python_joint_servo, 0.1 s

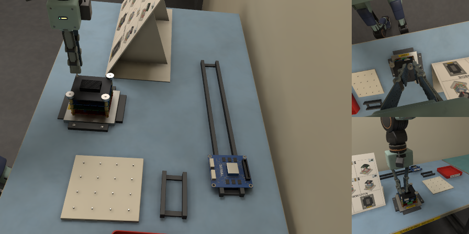R joints 16 6 44 112 -5 63 -154, 382 171 129, 1 0 -100, -8 100 0, 17. Torso joints 225. Base. Camera 585 -499 675, 6 68 -73, 100 1 9
arm.servo_j([0.271, 0.104, 0.769, 1.960, -0.083, 1.104, -2.686])
arm.gripper.move(0.017)
torso.move(0.225)
base.move(0.000, 0.000, 0.000)

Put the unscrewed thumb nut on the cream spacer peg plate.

arm.servo_j([0.291, 0.091, 0.704, 1.957, -0.070, 1.112, -2.410])
arm.gripper.move(0.010)
